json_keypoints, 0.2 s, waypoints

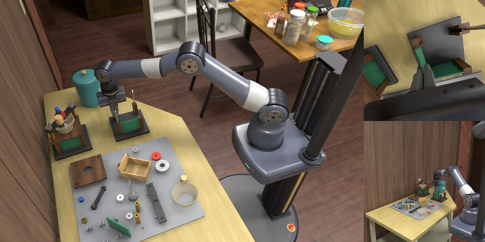R 630 -296 106, 0 0 -100, -100 -4 0, 4. Base. Camera 645 656 977, -22 -67 -71, -95 33 -1
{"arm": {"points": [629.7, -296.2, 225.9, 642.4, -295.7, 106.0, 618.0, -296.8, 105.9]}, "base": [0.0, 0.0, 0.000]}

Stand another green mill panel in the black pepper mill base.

{"arm": {"points": [629.7, -296.1, 204.9, 640.7, -295.7, 85.0, 620.3, -296.8, 84.8]}, "base": [0.0, 0.4, 0.000]}
